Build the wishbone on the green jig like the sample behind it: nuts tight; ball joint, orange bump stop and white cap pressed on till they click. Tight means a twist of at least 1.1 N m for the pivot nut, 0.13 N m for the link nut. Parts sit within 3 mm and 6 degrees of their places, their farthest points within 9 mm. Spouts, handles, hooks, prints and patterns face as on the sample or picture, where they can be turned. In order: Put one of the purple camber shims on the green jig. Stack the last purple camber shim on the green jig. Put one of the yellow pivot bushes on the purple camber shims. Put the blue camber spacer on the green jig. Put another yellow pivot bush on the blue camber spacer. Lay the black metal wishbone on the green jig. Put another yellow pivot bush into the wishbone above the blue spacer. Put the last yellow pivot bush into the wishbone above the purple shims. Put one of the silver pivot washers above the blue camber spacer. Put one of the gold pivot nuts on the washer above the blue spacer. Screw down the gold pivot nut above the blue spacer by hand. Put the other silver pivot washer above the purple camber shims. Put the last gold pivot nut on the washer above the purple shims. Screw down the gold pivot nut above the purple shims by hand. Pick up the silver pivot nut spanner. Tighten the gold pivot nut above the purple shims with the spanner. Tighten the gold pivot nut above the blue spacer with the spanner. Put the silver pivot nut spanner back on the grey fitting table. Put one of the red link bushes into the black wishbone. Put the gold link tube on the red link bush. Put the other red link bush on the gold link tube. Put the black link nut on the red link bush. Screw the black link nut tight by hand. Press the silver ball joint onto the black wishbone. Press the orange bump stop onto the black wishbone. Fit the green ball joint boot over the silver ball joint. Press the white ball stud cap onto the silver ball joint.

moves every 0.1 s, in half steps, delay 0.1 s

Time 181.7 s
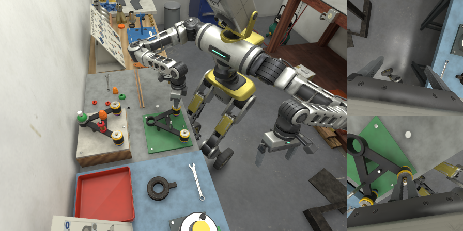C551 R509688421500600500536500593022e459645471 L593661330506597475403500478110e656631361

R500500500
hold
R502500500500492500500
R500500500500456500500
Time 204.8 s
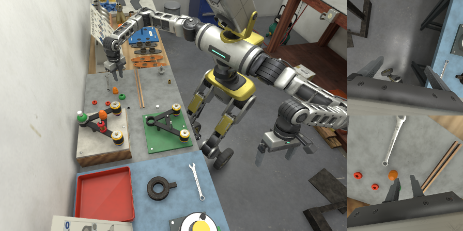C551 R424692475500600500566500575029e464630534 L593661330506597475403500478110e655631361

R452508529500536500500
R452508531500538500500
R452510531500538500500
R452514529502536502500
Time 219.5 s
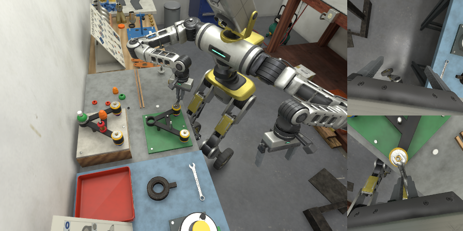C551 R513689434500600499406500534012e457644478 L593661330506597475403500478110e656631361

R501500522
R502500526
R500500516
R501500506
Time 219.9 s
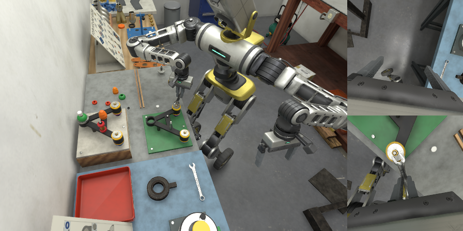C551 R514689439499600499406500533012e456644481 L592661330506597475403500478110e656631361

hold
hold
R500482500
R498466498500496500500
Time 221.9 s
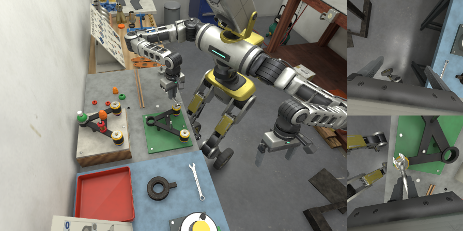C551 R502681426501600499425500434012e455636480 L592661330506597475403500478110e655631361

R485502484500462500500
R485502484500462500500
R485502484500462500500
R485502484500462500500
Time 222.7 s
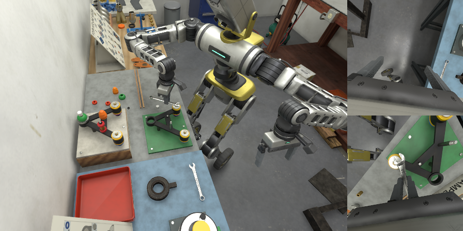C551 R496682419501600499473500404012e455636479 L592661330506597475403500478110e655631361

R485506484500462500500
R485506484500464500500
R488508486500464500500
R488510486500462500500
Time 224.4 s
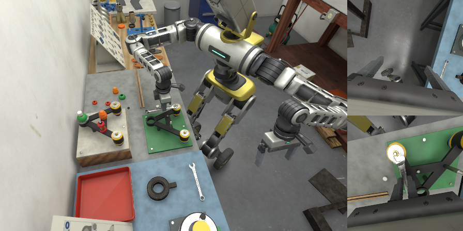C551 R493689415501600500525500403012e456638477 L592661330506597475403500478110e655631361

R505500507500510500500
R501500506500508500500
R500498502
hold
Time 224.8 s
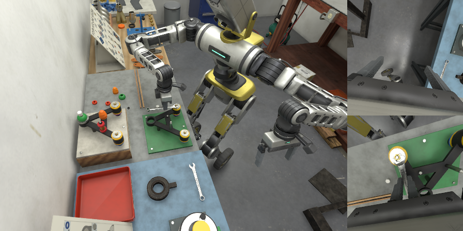C551 R494689417501600500520500402012e455638478 L593661330506597475403500478110e655631361

hold
R501500506500512500500
R502500512500522500500
R502500514500526500500
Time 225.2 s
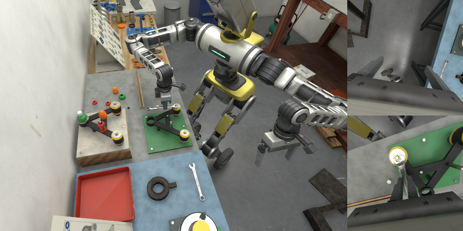C551 R494688418501600500512500401012e455639479 L592661330506597475403500478110e655631361

R500500512500526500500
R500500512500526500500
R500500512500524500500
R501500506500516500500
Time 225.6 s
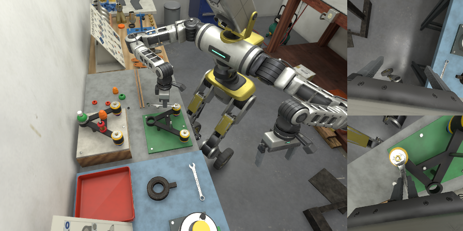C551 R494688421501600500492500400012e455639482 L592661330506597475403500478110e655631361

R500500502
hold
hold
R501500506500514500500
R502500514500528500500
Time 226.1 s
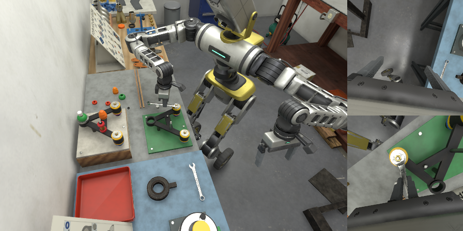C551 R495689422501600500489500401012e455639482 L592661330506597475403500478110e655631361

R502500516500534500500
R504498516500534500500
R506498515500534500500
R506500513500532500500e498496510
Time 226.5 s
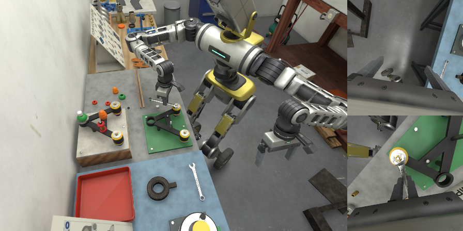C551 R495688425501600499464500407012e454640485 L592661330506597475403500478110e655631361

R503500508502520500500
hold
hold
hold
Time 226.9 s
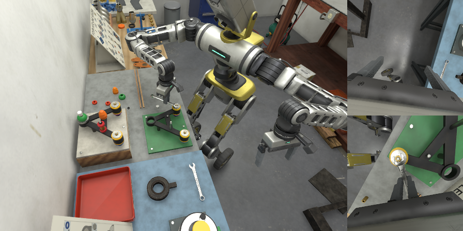C551 R496688427501600500454501411012e454639486 L592661330506597475403500478110e655631361

R503500506498514500500
R506500511498528500500
R508500513500534500500
R510500513500534500500
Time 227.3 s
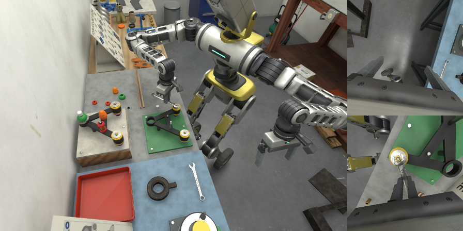C551 R497689428501600499442500418012e454640487 L593661330506597475403500478110e655631361

R510500513500534500500
R510500511500532500500
R507500507500520500500
hold
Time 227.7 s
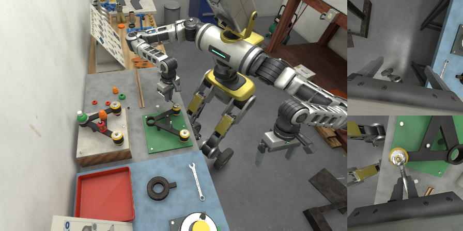C551 R499689431501600499425500434012e454641488 L593661330506597475403500478110e655631361

hold
R505500503500514500500
R511500508500528500500
R514498510500534500500
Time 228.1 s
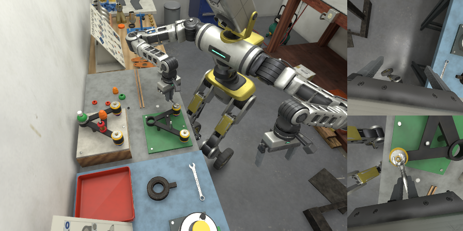C551 R500689432501600499419500441012e454641488 L593661330506597475403500478110e655631361

R513498508502534500500
R515500508500534500500
R515500506500532498500
R511500504500520498500
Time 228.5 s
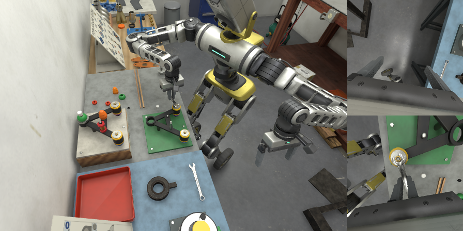C551 R503689434500600499407500463012e455643487 L592661330506597475403500478110e655631361

hold
hold
R510500502500518500500
R515500504500530500500
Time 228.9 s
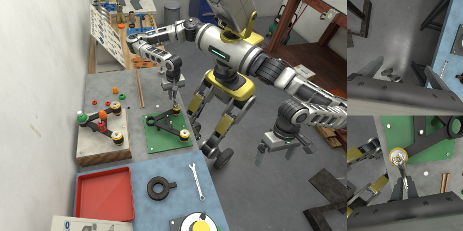C551 R504689434500600499405500469012e455643486 L592661330506597475403500478110e655631361

R512500502500524498500
hold
hold
hold
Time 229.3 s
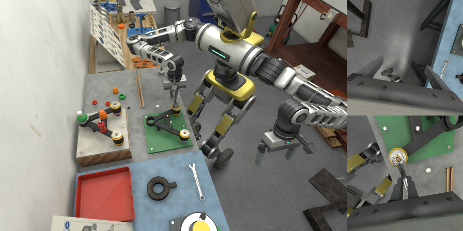C551 R505689434500600499402500481013e455644486 L592661330506597475403500478110e655631361

R508500501500514498500
R512500502500522500500
R512500502500518500500
hold
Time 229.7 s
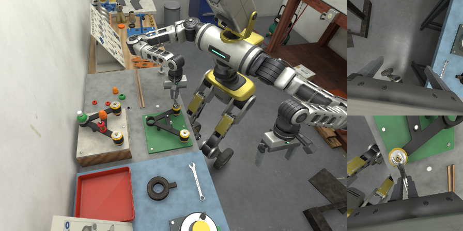C551 R506689435499600499401499489013e455644485 L592661330506597475403500478110e655631361

hold
hold
R510500501502514498500
R514500500502522498500
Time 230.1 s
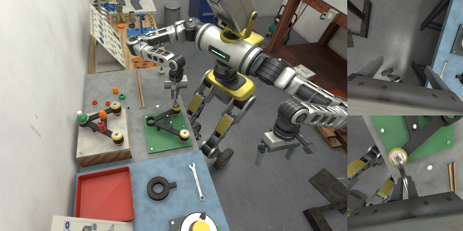C551 R507689435499600499400499491013e456644484 L592661330506597475403500478110e655631361

R512500500500518498500
hold
hold
R512500500501514496500
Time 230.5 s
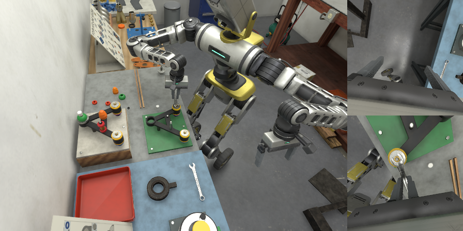C551 R507689435498600499400498499013e456645484 L592661330506597475403500478110e655631361

R516500500501518496500
R516500500499516496500
R516500502499510496500
hold
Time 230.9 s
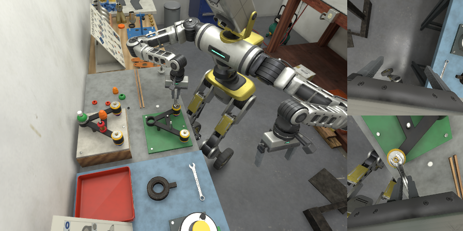C551 R507689435497600499400498505014e456645483 L592661330506597475403500478110e655631361

hold
R510500501501494494500
R504500501501482494500
R498500500501474496500
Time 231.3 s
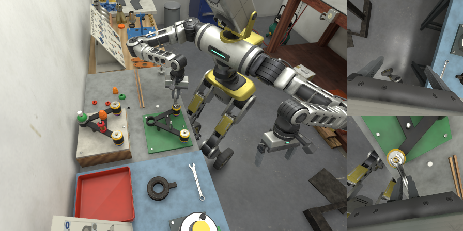C551 R507689435498600499400498500013e456645484 L592661330506597475403500478110e656631361

R492500499499474496500
R490500503500482498500
R492500511
R491498520
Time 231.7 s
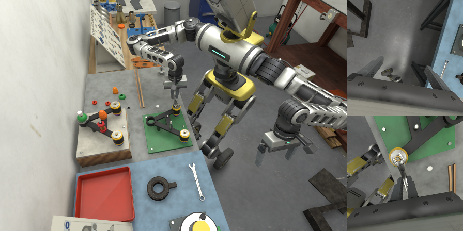C551 R506689435500600499401500486012e455644487 L593661330506597475403500478110e656631361

R491496524
R494482515
R498468500
R509462468500506500500e499476456
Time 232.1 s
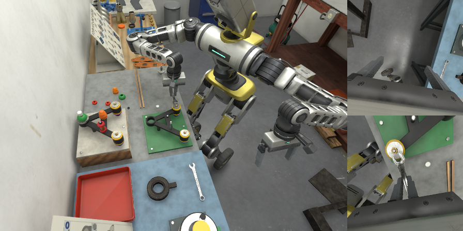C551 R504686439500600499401500485012e454642490 L592661330506597475403500478110e655631361

R521466438500510500500e504464420
R526480419500512500500e513466407
R530492413500514500500e521480408
R530500413500514500500
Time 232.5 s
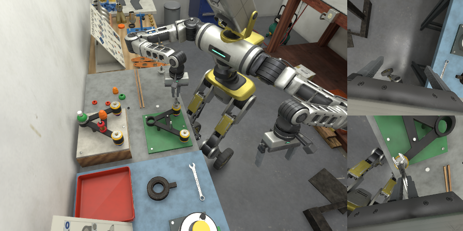C551 R509680425500600499400500493012e457636471 L593661330506597475403500478110e656631361

R530506413498514500500
R530512415498514500500
R526518419498512500500
R521526436500510500500
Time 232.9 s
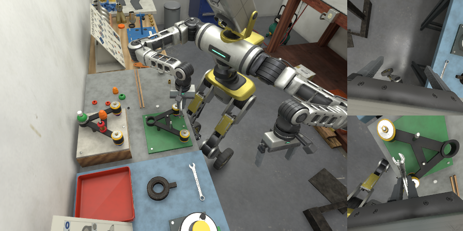C551 R515682406500600499400500503012e465636455 L592661330506597475403500478110e656631361

R514530458500508500500
R507520479498506500500
hold
hold
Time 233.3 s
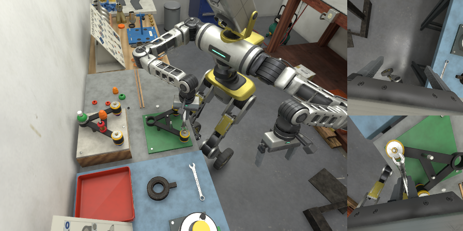C551 R518687398500600499400500509012e468638450 L592661330506597475402500478110e656631361

hold
R508506499500512500500
R516512496502524500500
R513510492502518500500
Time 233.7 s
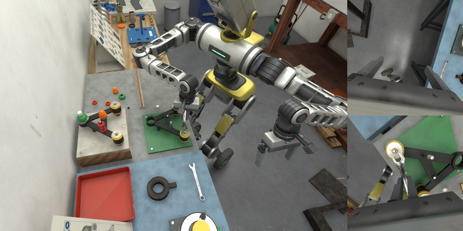C551 R519687398500600499401500515012e469639449 L592661330506597475403500478110e656631361

R504504489
R502502488498502498500
R504500485498504498500
R504498489500508500500
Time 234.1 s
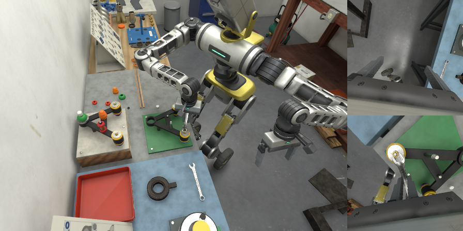C551 R520689396500600499402501521012e471640448 L592661330506597475403500478110e656631361

R505498493500512502500
R503500495
hold
R500500500
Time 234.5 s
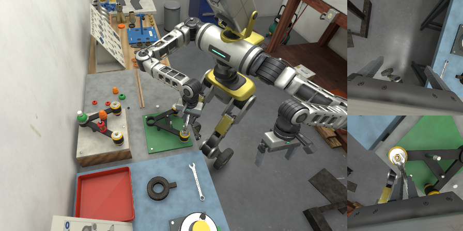C551 R521689394499600499404500527012e472640446 L593661330506597475403500478110e656631361

hold
R502498500500502500500
R506498497500512500500
R511500492500522500500
R511500492500526498500
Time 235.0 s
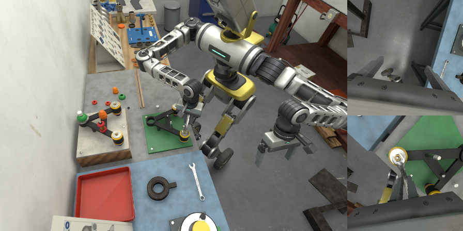C551 R522688394499600499406500533012e473640445 L593661330506597475403500478110e656631361

R511500494500524498500
R511500494500524500500
R511500494500524500500
R507500495500516500500
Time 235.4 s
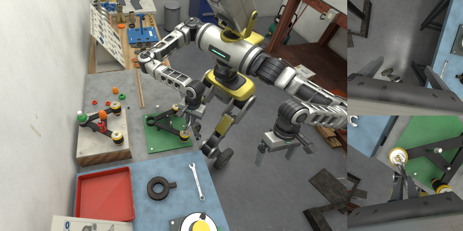C551 R525689392499600499414500550012e475641444 L593661330506597475403500478110e656631361

hold
hold
R506500497500512498500
R511500492500528498500
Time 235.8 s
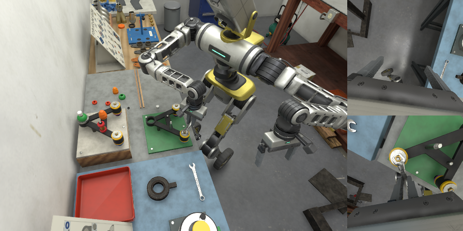C551 R525689392500600499417500555012e475641443 L592661330506597475403500478110e656631361

R515500490500534500500
R512500488500534500500
R512500488500532500500
R510500488500530500500
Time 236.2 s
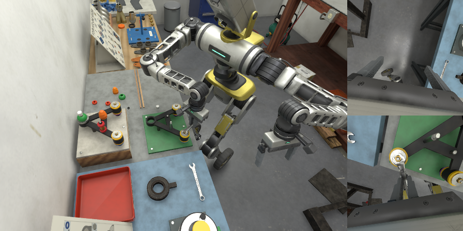C551 R528689390500600500434500575012e478642440 L593661330506597475403500478110e656631361

R507500493500518498500
hold
hold
R505500493500514500500
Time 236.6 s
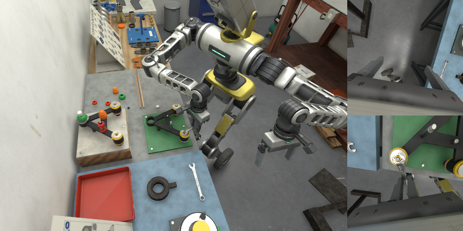C551 R529689388500600499442500582012e479642440 L592661330506597475403500478110e656631361

R508500487500528500500
R508500485500532500500
R508500485500532500500
R508500483500534500500
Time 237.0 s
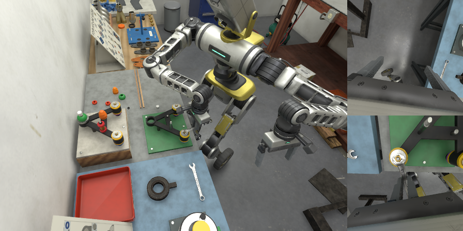C551 R531689386500600500460500592012e482642437 L593661330506597475403500478110e656631361

R506500485498530500500
R502500490498518500500
hold
hold
